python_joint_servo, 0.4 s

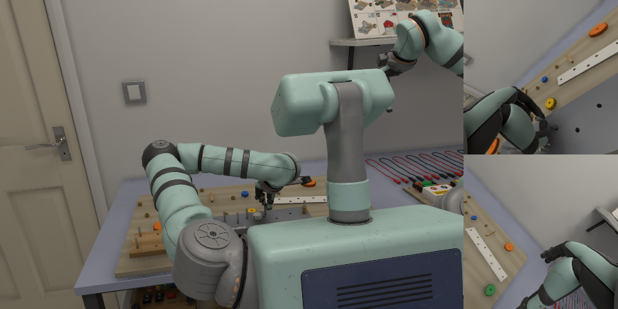R joints 145 90 -75 106 -120 122 -172, 460 -257 1188, 0 0 -100, 100 0 0, 81, tips 13 -10 103, 18 89 104, 3 90 105. L joints 115 47 -80 127 111 -129 165, 477 52 911, 9 3 -100, -95 -28 -9, 0, tips 15 -31 90, 16 -45 92, 6 -38 54. Torso joints 125. Base. Camera -299 228 1382, 93 -11 -36, -14 -99 -6
right.servo_j([2.528, 1.566, -1.303, 1.854, -2.087, 2.134, -3.006])
right.gripper.move(0.081)
right.move_thumb(0.013, -0.010, 0.103)
right.move_index(0.018, 0.089, 0.104)
right.move_middle(0.003, 0.090, 0.105)
left.servo_j([2.010, 0.818, -1.390, 2.215, 1.936, -2.250, 2.888])
left.gripper.move(0.000)
left.move_thumb(0.015, -0.031, 0.090)
left.move_index(0.016, -0.045, 0.092)
left.move_middle(0.006, -0.038, 0.054)
torso.move(0.125)
base.move(0.000, 0.000, 0.000)

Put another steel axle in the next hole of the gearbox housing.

left.servo_j([2.006, 0.823, -1.387, 2.214, 1.932, -2.248, 2.880])
left.move_thumb(0.015, -0.034, 0.089)
left.move_index(0.016, -0.042, 0.090)
left.move_middle(0.005, -0.037, 0.055)
